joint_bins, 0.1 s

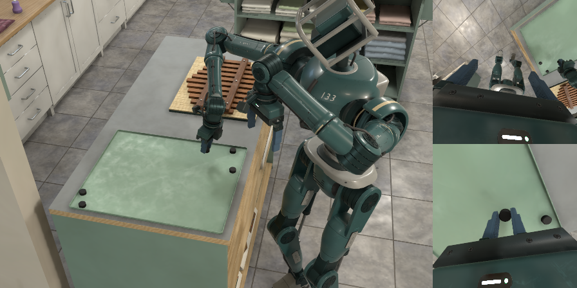R joints 94 67 -119 127 64 -75 127, 356 -307 77, 12 -17 -98, -87 -49 -2, 25. L joints 116 31 -75 94 -64 115 -108, 398 123 446, 0 0 -100, 0 -100 0, 110. Torso joints 480. Base. Camera 1030 1013 1297, -37 -68 -63, -87 49 -1

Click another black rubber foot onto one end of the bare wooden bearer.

131 148 128 133 122 130 100 0 128 128 128 128 128 128 128 255 128 128 128 128
